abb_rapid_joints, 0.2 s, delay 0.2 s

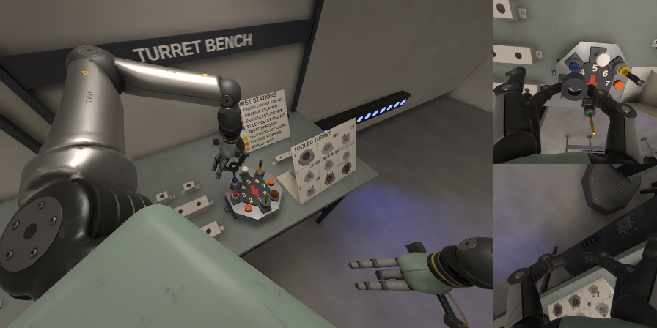R joints 112 60 -123 134 -70 1 40, 372 -264 202, -3 5 -100, -51 86 6, 18, tips 0 -19 129, 23 102 129, 0 17 131, -23 102 129. L joints 111 59 -118 117 -76 4 -64, 456 316 221, 0 1 -100, 86 -51 0, 33, tips 0 26 144, 23 -80 145, 0 -25 146, -23 -80 145. Torso joints 844. Base. Head 32 50. Camera 120 41 747, 54 34 -77, 54 -84 0
T_ROB_R: MoveAbsJ [112.1,59.8,-123.0,133.8,-70.2,1.1,40.0], vmax, fine, tool0;
T_ROB_R: g_MoveTo 18.5;
T_ROB_R: Set_thumb [0.0,-18.7,128.7];
T_ROB_R: Set_index [23.0,102.3,129.2];
T_ROB_R: Set_middle [0.0,17.5,130.7];
T_ROB_R: Set_ring [-23.0,102.5,129.1];
T_ROB_L: MoveAbsJ [110.9,58.7,-118.4,117.4,-76.1,4.5,-63.9], vmax, fine, tool0;
T_ROB_L: g_MoveTo 33.3;
T_ROB_L: Set_thumb [0.0,25.9,143.8];
T_ROB_L: Set_index [23.0,-79.9,144.6];
T_ROB_L: Set_middle [0.0,-25.1,145.6];
T_ROB_L: Set_ring [-23.0,-79.9,144.5];
Set_torso [844.5];
Set_base [0.0,0.0,0.0];
Set_head [32.5,50.0];

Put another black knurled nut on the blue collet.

T_ROB_R: g_MoveTo 18.2;
T_ROB_R: Set_thumb [0.0,-19.1,128.7];
T_ROB_R: Set_index [23.0,102.3,129.1];
T_ROB_R: Set_middle [0.0,17.4,130.7];
T_ROB_R: Set_ring [-23.0,102.5,129.0];
T_ROB_L: MoveAbsJ [109.8,58.7,-118.7,117.1,-75.3,3.7,-64.2], vmax, fine, tool0;
T_ROB_L: g_MoveTo 18.6;
T_ROB_L: Set_thumb [0.0,-5.5,129.3];
T_ROB_L: Set_index [23.0,-79.6,144.7];
T_ROB_L: Set_middle [0.0,21.3,118.8];
T_ROB_L: Set_ring [-23.0,-79.6,144.7];
Set_base [0.0,-0.1,0.0];
